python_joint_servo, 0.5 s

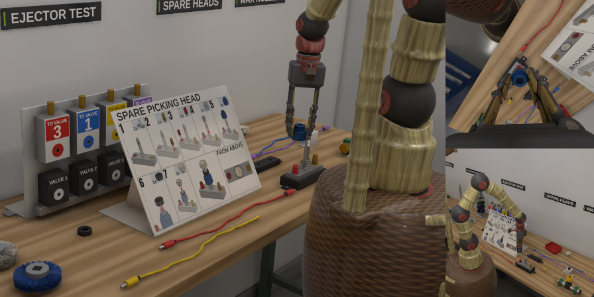R joints 12 -8 34 117 2 36 22, 410 -72 174, 0 2 -100, 58 81 2, 40. Torso joints 275. Base. Camera -799 1128 692, 75 -58 -33, -60 -80 6
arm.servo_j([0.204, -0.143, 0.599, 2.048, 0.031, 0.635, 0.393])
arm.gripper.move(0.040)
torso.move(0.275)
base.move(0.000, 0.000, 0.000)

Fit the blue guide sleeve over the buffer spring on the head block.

arm.servo_j([0.316, -0.080, 0.584, 1.970, 0.005, 0.663, 0.384])
arm.gripper.move(0.036)
